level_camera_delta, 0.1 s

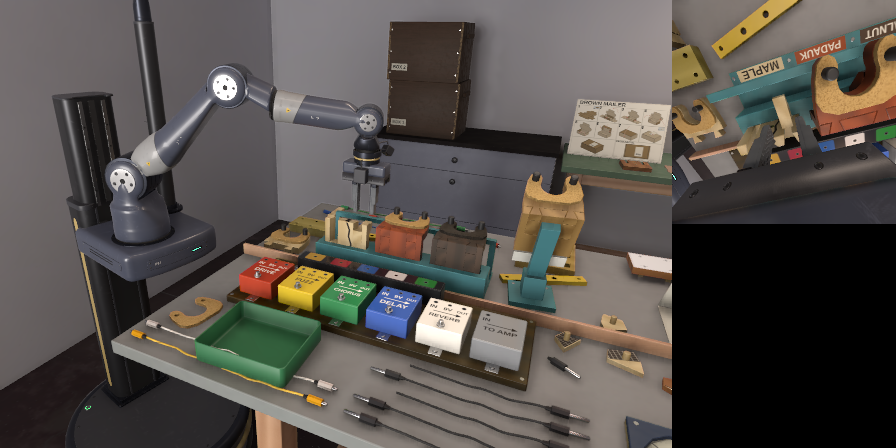R 79 415 1110, -1 100 0, 90 1 -43, 34. Base. Camera 578, 1 38 92, 100 -1 0

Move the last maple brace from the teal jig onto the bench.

R500500500500500500500 B500500500
